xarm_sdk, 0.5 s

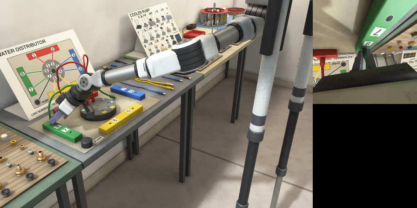R 685 641 51, 53 47 -70, -66 75 0, 12. Base. Camera -303 1047 641, 64 -61 -47, -70 -72 -2
arm.set_servo_cartesian([684.8, 641.0, 51.2, -179.9, 45.5, -138.3])
arm.set_gripper_position(96)
base.move(0.0, 0.0, 0.0)

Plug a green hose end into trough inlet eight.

arm.set_servo_cartesian([685.0, 641.0, 50.8, -180.2, 44.8, -138.5])
arm.set_gripper_position(2)
base.move(0.1, 0.1, 0.0)
